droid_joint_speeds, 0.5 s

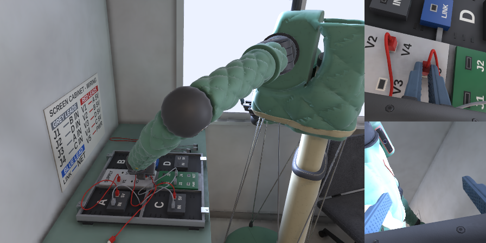R joints -44 29 -11 131 -8 76 58, 244 -187 1178, 20 47 86, 98 -15 -14, 110. L joints 73 84 -119 111 126 -21 -79, 522 470 938, 28 -59 -76, -90 -43 0, 11. Torso joints 933. Base. Camera -107 1272 1664, 44 -80 -41, -88 -48 1

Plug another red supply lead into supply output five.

[0.00, 0.00, 0.00, 0.00, 0.00, -0.01, 0.00, 0.00, -0.10, -0.01, 0.06, -0.04, 0.29, 0.01, -0.30, 1.00, 0.000, 0.000, 0.000, -0.002]
